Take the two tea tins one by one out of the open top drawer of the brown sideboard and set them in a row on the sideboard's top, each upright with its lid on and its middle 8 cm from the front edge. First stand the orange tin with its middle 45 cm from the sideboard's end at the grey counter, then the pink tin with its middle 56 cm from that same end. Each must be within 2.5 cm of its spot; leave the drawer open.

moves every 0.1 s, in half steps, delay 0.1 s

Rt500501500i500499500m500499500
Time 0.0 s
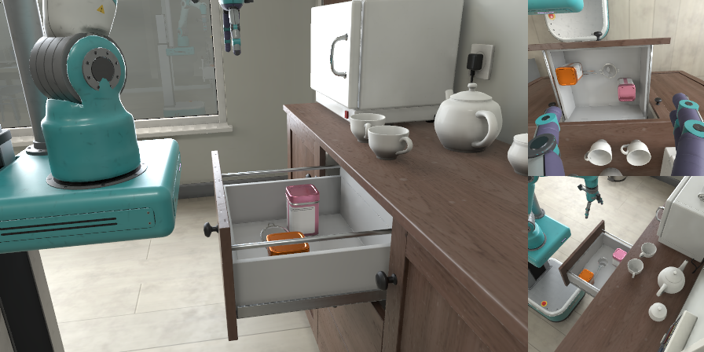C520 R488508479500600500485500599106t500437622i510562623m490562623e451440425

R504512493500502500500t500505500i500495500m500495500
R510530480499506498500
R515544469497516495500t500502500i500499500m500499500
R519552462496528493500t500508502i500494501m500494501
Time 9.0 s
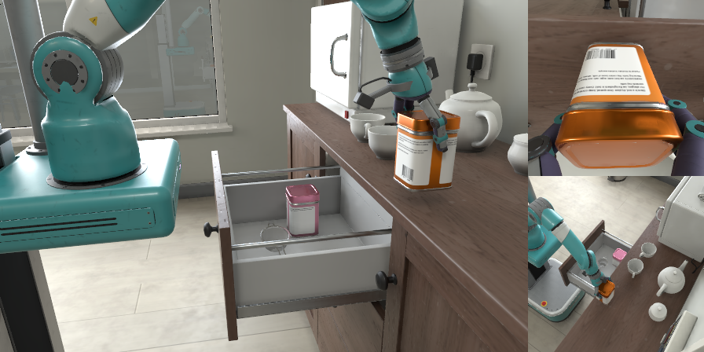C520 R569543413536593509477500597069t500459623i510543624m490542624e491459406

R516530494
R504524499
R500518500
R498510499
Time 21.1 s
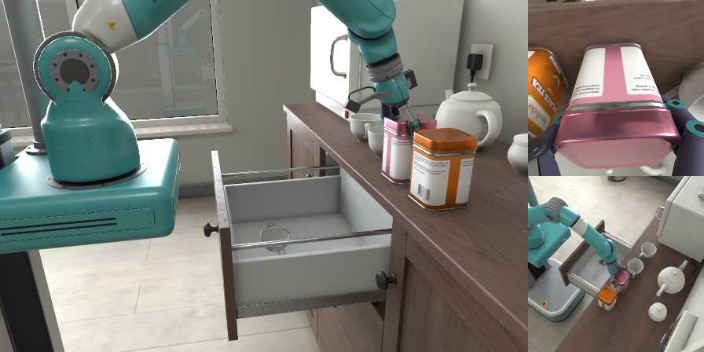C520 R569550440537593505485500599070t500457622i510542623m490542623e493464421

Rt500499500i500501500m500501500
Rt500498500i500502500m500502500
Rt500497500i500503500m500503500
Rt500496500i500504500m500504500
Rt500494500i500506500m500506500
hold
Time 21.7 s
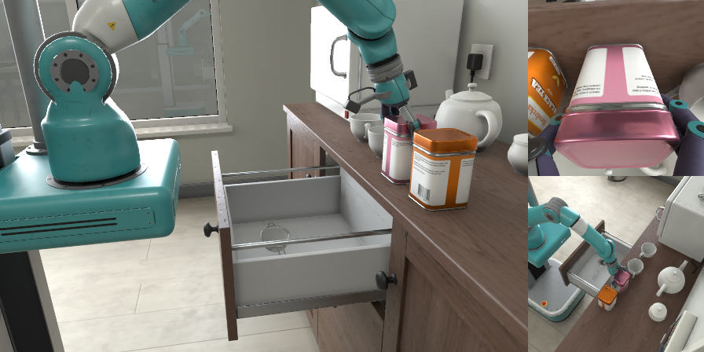C520 R569550440537593505485500599077t500454622i510545623m490545623e493465421

Ri500503500m500503500
hold
R500500500
hold
R498496499t500497500i500503500m500503500
R492480498t500496500i500504500m500504500
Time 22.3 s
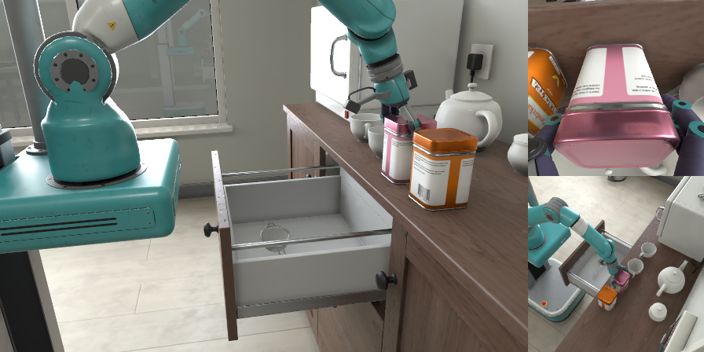C520 R569550440537593505485500599085t500450622i510549623m490549623e493465421

R484460498
R474438497
R466422494t500498501i500503500m500503500
R456416494t500492501i500509500m500510500
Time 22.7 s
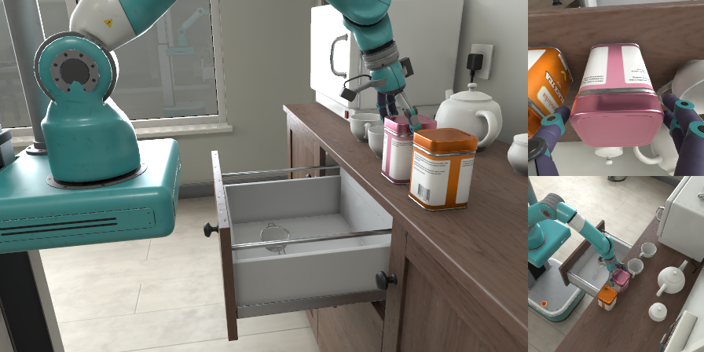C520 R566542440537593505485500599092t500446622i510552623m490552624e489459420

R450420492i500509500
R450432494t500493500i500507500
R454446493
R462458495
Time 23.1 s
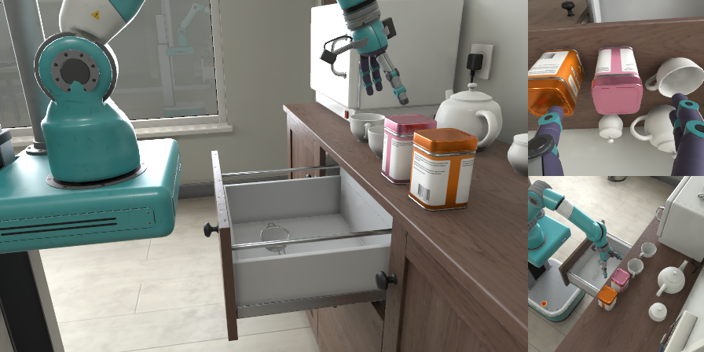C520 R557526438538593505485500599106t500438623i510562623m490562623e477449417

R472470496
R484482498
hold
hold
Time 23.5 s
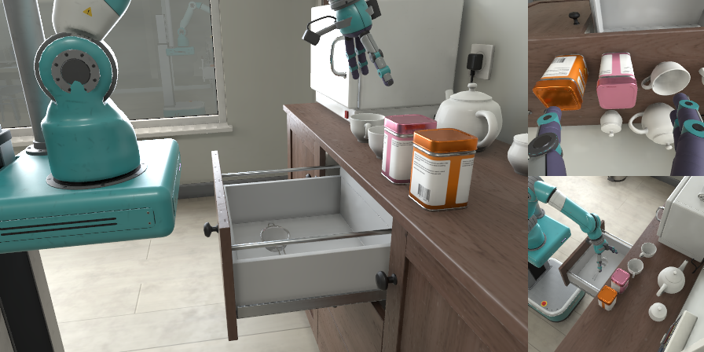C520 R551520437537593505485500599106t500436623i510563623m490563623e470445415

hold
hold
hold
hold
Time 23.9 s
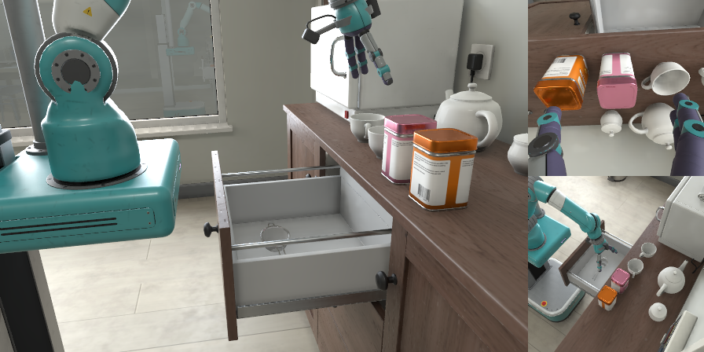C520 R550519437537593505485500599106t500436623i510563623m490563623e470445415

hold
hold
hold
hold
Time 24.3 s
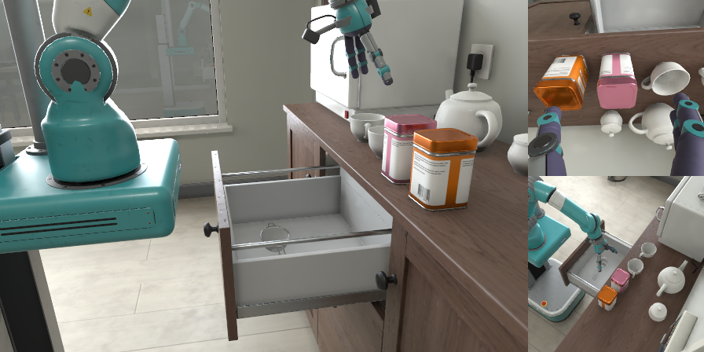C520 R550519437537593505485500599106t500436623i510563623m490563623e470445415

done
